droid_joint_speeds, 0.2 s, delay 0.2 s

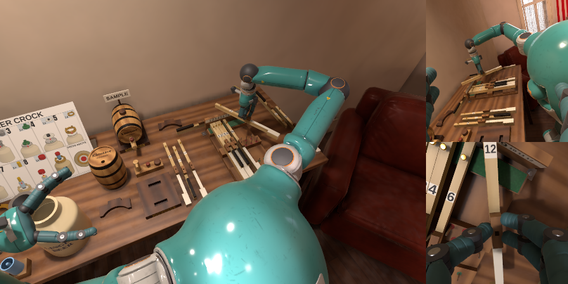R joints 109 109 -79 116 -81 88 -71, 424 -434 133, 4 -11 -99, 22 -97 12, 7, tips 0 -13 145, 12 12 146, -12 12 146. L joints 53 53 52 118 -33 96 -119, 279 273 393, -8 -99 -7, -93 10 -35, 126, tips 0 75 145, 12 -74 147, -12 -74 147. Torso joints 387. Base. Camera -116 203 893, 51 -42 -75, -64 -77 0

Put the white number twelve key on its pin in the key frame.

[0.48, 0.36, -0.43, 0.44, 0.09, 0.09, 0.90, 1.00, 0.000, 0.000, 0.000, 0.000, 0.000, 0.000, 0.000, 0.000, 0.000, 0.01, 0.01, 0.00, 0.00, 0.00, -0.01, 0.00, 0.00, 0.000, 0.000, 0.000, 0.000, 0.000, 0.000, 0.000, 0.000, 0.000, -0.004, 0.000, 0.000, 0.00]
